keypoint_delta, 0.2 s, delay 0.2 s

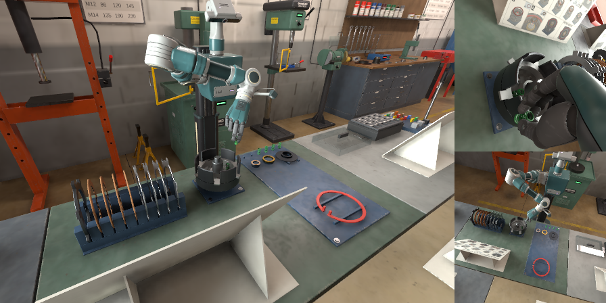R 44 369 765, -17 99 4, -23 0 -97, 6, tips 15 36 124, 24 55 126, 6 57 125, -10 43 56, -22 42 51. Base. Camera 524, 1 49 87, 100 -2 0

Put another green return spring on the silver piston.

R472493414503501498501501510t502511496i498493498m500496498r500500500l500500500 B500500500
